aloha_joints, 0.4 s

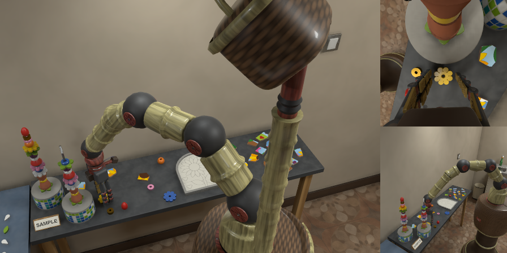R joints 17 43 38 61 0 37 -74, 671 -197 771, 0 0 -100, 84 -55 0, 67. Torso joints 265. Base. Camera -21 705 2047, 24 -73 -64, -95 -30 -1
[0.299, 0.743, 0.671, 1.072, -0.002, 0.647, -1.291, 0.51, 0.265, 0.000, 0.000, 0.000]

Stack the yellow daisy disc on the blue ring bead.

[0.299, 0.759, 0.672, 1.064, -0.001, 0.640, -1.292, 0.47, 0.265, 0.000, 0.000, 0.000]
